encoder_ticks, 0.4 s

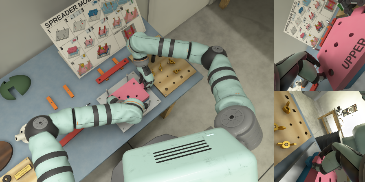R joints 54 45 -54 87 152 -132 -94, 394 -171 51, -3 34 -94, -99 -11 -1, 9, tips 12 26 104, 12 56 105, 6 38 53. L joints 84 18 -94 109 93 -130 160, 374 0 53, -2 27 -96, -99 -10 -1, 10, tips 13 -23 105, 13 -53 106, 6 -38 52. Torso joints 299. Base. Camera 107 45 959, 29 -18 -94, -55 -84 0
2667,2560,1433,3035,3777,547,977,9,12,26,104,12,56,105,6,38,53,3006,2248,979,3288,3105,572,3864,10,13,-23,105,13,-53,106,6,-38,52,299,0,0,2048

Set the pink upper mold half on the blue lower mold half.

2669,2559,1432,3038,3779,549,980,11,13,24,104,13,57,105,6,38,52,3007,2248,979,3288,3106,572,3864,12,13,-22,105,13,-54,106,6,-38,52,299,0,0,2048
